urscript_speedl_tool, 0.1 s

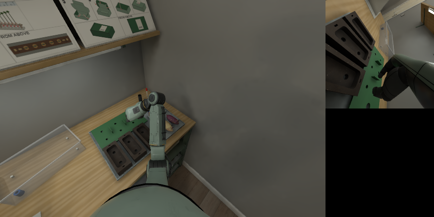R -185 629 526, -21 86 46, -91 -1 -41, 19, tips 20 30 149, 20 83 150, 8 52 89, -14 48 80. Base. Camera 748, 0 71 70, 100 0 0

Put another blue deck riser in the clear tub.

speedl(in_tool([0.008, -0.241, 0.015, -0.03, -0.35, -0.10]), a=5)
rq_move(214)
set_thumb([0.000, 0.000, 0.000])
set_index([0.000, 0.000, 0.000])
set_middle([0.000, 0.000, 0.000])
set_ring([0.000, 0.000, 0.000])
set_base([0.000, 0.000, 0.00])
